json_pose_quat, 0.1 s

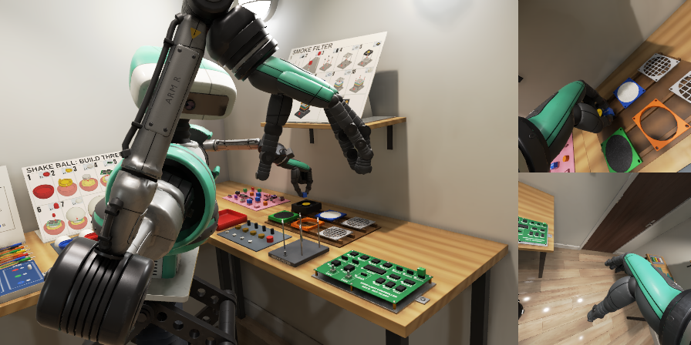R 299 -434 384, 0 -1 -100, 100 0 0, 96, tips 15 -12 123, 21 106 124, 4 106 125, -13 107 122, -28 104 102. L 420 410 112, 7 3 -100, -91 -41 -7, 3, tips 15 -34 124, 16 -61 125, 7 -44 67, -10 -41 60, -22 -41 54. Base. Camera 216 -901 486, 4 98 -21, 99 -6 -9
{"right": {"position": [0.299, -0.434, 0.384], "rotation": [0.004, 0.707, 0.707, -0.003], "gripper": 0.096, "thumb": [0.015, -0.012, 0.123], "index": [0.021, 0.106, 0.124], "middle": [0.004, 0.106, 0.125], "ring": [-0.013, 0.107, 0.122], "little": [-0.028, 0.104, 0.102]}, "left": {"position": [0.420, 0.410, 0.112], "rotation": [0.032, -0.841, 0.540, -0.020], "gripper": 0.003, "thumb": [0.015, -0.034, 0.124], "index": [0.016, -0.061, 0.125], "middle": [0.007, -0.044, 0.067], "ring": [-0.010, -0.041, 0.060], "little": [-0.022, -0.041, 0.054]}, "base": [0.000, 0.000, 0.000]}

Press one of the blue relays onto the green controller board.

{"left": {"position": [0.442, 0.350, 0.112], "rotation": [0.031, -0.834, 0.551, -0.020], "gripper": 0.001, "thumb": [0.016, -0.040, 0.123], "index": [0.016, -0.055, 0.123], "middle": [0.007, -0.044, 0.066], "little": [-0.021, -0.040, 0.054]}}
